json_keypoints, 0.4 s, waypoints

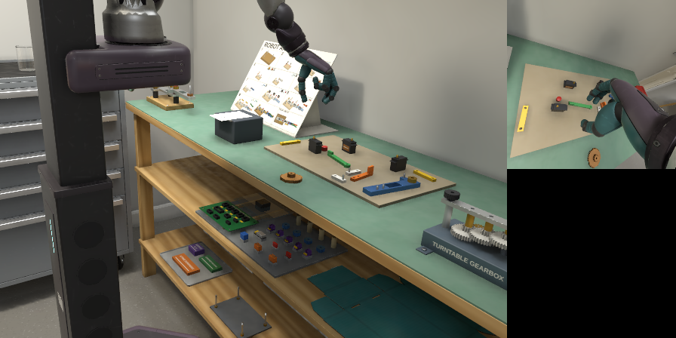R 546 -30 1028, 0 1 -100, 84 -55 0, 42, tips 15 19 124, 24 75 126, 6 76 125, -10 40 65, -22 39 59. Base. Camera -308 -997 1301, 53 77 -36, 83 -55 4
{"arm": {"points": [546.3, -30.5, 1148.0, 520.3, -12.8, 1028.1, 572.0, -46.8, 1027.8], "thumb": [14.9, 18.8, 124.3], "index": [23.8, 74.8, 125.5], "middle": [5.8, 76.5, 124.9], "ring": [-10.1, 40.2, 65.4], "little": [-21.5, 39.2, 59.3]}, "base": [0.0, 0.0, 0.000]}

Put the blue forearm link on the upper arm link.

{"arm": {"points": [557.4, -121.3, 1148.0, 541.6, -99.4, 1028.0, 573.7, -143.1, 1028.0], "thumb": [14.9, 20.5, 124.7], "index": [23.8, 71.1, 125.5], "middle": [5.9, 74.5, 125.6], "ring": [-10.8, 40.1, 65.9], "little": [-20.6, 38.9, 59.8]}, "base": [0.0, 0.3, 0.000]}
